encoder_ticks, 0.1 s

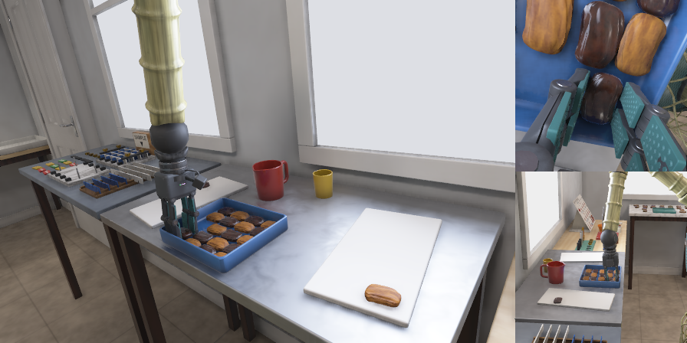R joints 131 4 24 123 -51 -24 -27, 554 -55 30, -8 1 -100, -100 -1 8, 35. Torso joints 711. Base. Camera 193 -710 391, 67 68 -32, 68 -73 -12
3539,2095,2320,3449,1469,1771,1737,35,711,0,0,2048

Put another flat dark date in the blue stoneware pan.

3535,2093,2318,3447,1468,1774,1737,50,711,0,0,2048
